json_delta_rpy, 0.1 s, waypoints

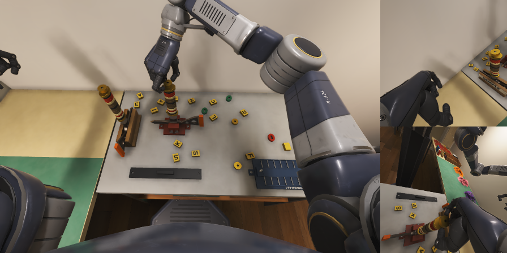R 468 79 1020, 0 0 -100, -83 56 0, 20, tips 17 22 106, 17 71 108, 7 43 74, -10 40 66, -22 39 59. L 419 499 1079, -1 -9 -100, -98 18 0, 26, tips 16 -19 107, 16 -75 108, 6 -44 74, -10 -40 66, -21 -39 59. Base. Head 1 60. Camera 100 3 1404, 50 1 -87, 2 -100 0

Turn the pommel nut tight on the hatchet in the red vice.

{"right": {"position": {"x": -0.6, "y": -0.3, "z": -0.8}, "rotation": {"roll": -0.3, "pitch": 0.0, "yaw": -0.1}, "grip": 0.14, "thumb": {"thumb_x": 0.0, "thumb_y": 4.9, "thumb_z": 0.0}, "index": {"index_x": 0.0, "index_y": -4.9, "index_z": 0.0}, "middle": {"middle_x": 0.0, "middle_y": 0.3, "middle_z": -0.6}, "ring": {"ring_x": 0.0, "ring_y": -0.1, "ring_z": 0.0}, "little": {"little_x": 0.2, "little_y": 0.0, "little_z": -0.3}}, "left": {"position": {"x": 0.2, "y": 0.0, "z": 0.0}, "rotation": {"roll": -0.1, "pitch": 0.0, "yaw": 0.0}, "thumb": {"thumb_x": -0.3, "thumb_y": -0.4, "thumb_z": 0.9}, "index": {"index_x": 0.4, "index_y": 0.1, "index_z": 0.0}, "middle": {"middle_x": 0.0, "middle_y": -0.1, "middle_z": -0.3}, "ring": {"ring_x": -0.1, "ring_y": 0.1, "ring_z": 0.0}, "little": {"little_x": -0.4, "little_y": -0.1, "little_z": -0.9}}, "head": {"pan": 0.5, "tilt": -0.1}}
